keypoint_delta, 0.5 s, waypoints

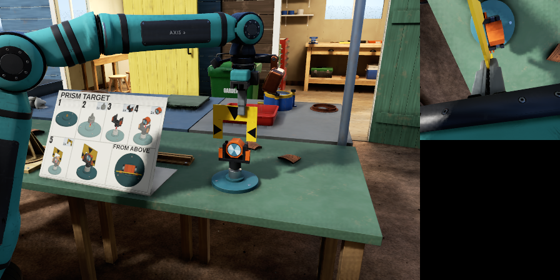R 90 243 929, 0 100 0, 29 0 96, 3. Base. Camera 484, 0 34 94, 100 1 0

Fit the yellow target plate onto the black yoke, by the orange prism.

R500508500501500504499500496 B500500500
